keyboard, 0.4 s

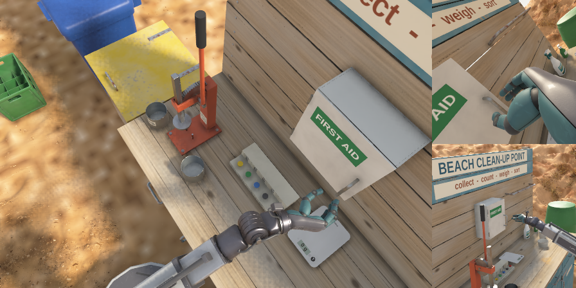R 332 826 220, 64 11 76, 77 -1 -64, 34, tips 15 23 122, 21 72 123, 4 72 123, -12 73 120, -28 75 107. Camera 2191, 2 91 42, 100 -2 0

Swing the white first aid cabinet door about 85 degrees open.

> d16 f12 s13 k1 e4 j1
